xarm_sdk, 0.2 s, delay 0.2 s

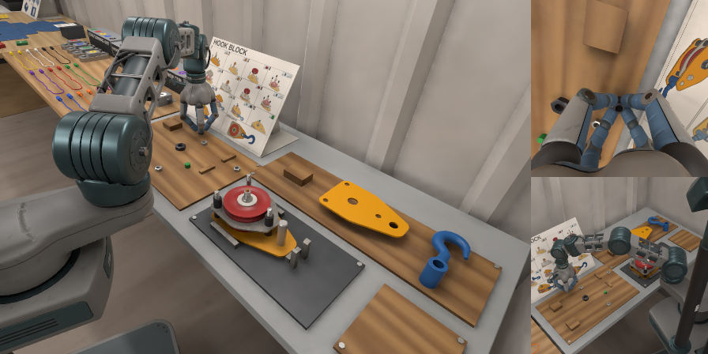R 496 480 30, 0 0 -100, 98 -20 0, 14, tips 0 -17 157, 16 0 157, 0 16 157, -18 0 157. Base. Camera 252 -461 540, 38 70 -60, 90 -44 5
arm.set_servo_cartesian([495.6, 479.8, 30.3, -179.9, 0.0, 78.2])
arm.set_gripper_position(76)
arm.move_thumb(0.0, -16.8, 156.8)
arm.move_index(15.7, 0.0, 156.9)
arm.move_middle(0.0, 16.4, 157.0)
arm.move_ring(-17.6, 0.0, 156.6)
base.move(0.0, 0.0, 0.0)

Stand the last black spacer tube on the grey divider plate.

arm.set_servo_cartesian([498.0, 415.7, 76.4, -180.3, 0.0, 82.8])
arm.set_gripper_position(1)
arm.move_thumb(0.0, -11.8, 154.7)
arm.move_index(7.8, 0.0, 152.8)
arm.move_middle(0.0, 8.6, 152.8)
arm.move_ring(-10.2, 0.0, 152.9)
